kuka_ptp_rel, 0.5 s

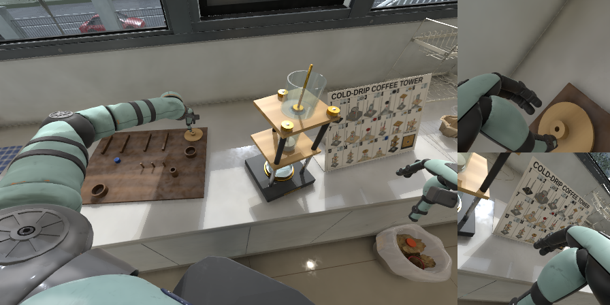R joints 64 84 -44 143 95 -99 107, 398 -226 1054, 0 0 -100, 100 0 0, 81, tips 13 -10 103, 18 89 104, 3 90 105. L joints 58 67 -66 74 68 -53 70, 607 430 857, 0 -1 -100, -94 -34 0, 38, tips 12 -14 104, 20 -65 106, 5 -64 105. Torso joints 262. Base. Head 22 45. Camera 123 31 1384, 58 27 -77, 37 -93 -4

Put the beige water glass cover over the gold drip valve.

L: PTP_REL {A1 -1.63, A2 -2.84, A3 -0.34, A4 -3.71, A5 -2.76, A6 2.39, A7 -0.17}
L: GRIP(38.1)
